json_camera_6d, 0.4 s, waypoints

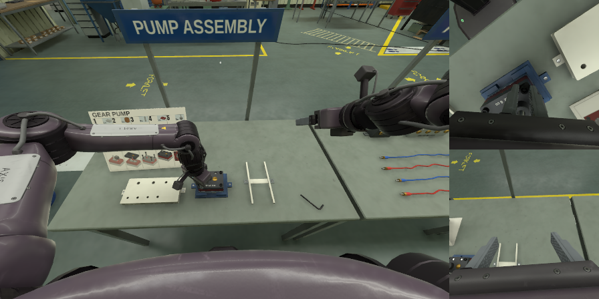R 280 -89 463, -8 -11 99, 99 -9 7, 92. L -105 147 636, 0 63 78, -81 -46 37, 18. Base. Camera 674, 0 -62 -78
{"right": {"position": [0.280, -0.089, 0.463], "rotation": [-0.080, -0.990, -0.118, 0.993, -0.089, 0.073], "gripper": 0.092}, "left": {"position": [-0.105, 0.147, 0.636], "rotation": [-0.590, 0.631, -0.504, -0.807, -0.459, 0.370], "gripper": 0.018}, "base": [0.000, 0.000, 0.000]}

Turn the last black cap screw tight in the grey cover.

{"right": {"position": [0.280, -0.089, 0.463], "rotation": [-0.081, -0.990, -0.117, 0.993, -0.090, 0.072], "gripper": 0.092}, "left": {"position": [-0.106, 0.148, 0.635], "rotation": [-0.246, 0.756, -0.607, -0.969, -0.191, 0.154], "gripper": 0.018}, "base": [0.000, 0.000, 0.000]}
